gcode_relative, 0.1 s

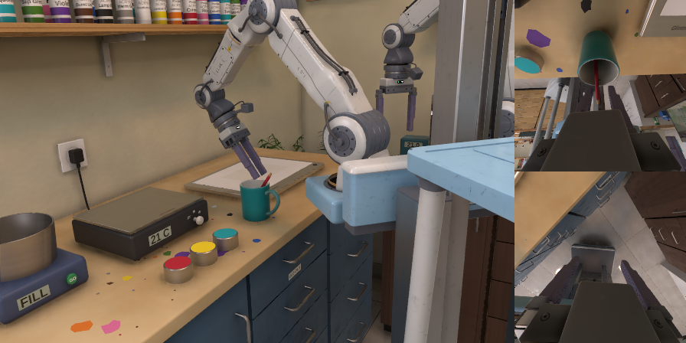R 564 -59 208, 0 0 -100, 0 -100 0, 80. L 550 336 128, -36 -43 -83, 77 -64 0, 30. Camera -524 551 450, 94 -19 -28, -21 -98 -5

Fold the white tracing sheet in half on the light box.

T2 G91 G1 X2.4 Y3.3 Z11.1
